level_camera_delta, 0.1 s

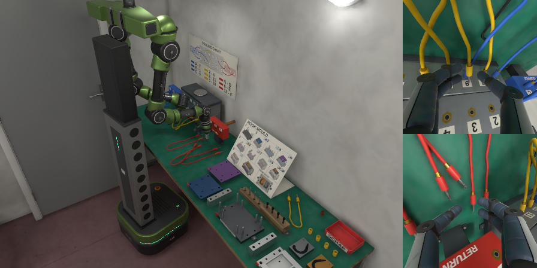R -1 1259 1780, -19 88 44, -47 -48 74, 28, tips 0 -23 146, 12 22 147, -12 22 146. L -133 1213 2018, 19 87 46, -68 -23 70, 26, tips 0 22 145, 12 -21 147, -12 -22 146. Base. Camera 2150, 0 57 82, 100 1 0

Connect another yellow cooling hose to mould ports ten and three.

R500500500500500500501t500500499i500500500m500501500 L508515512488492508499t500500500i500499500m500500500 B500500500
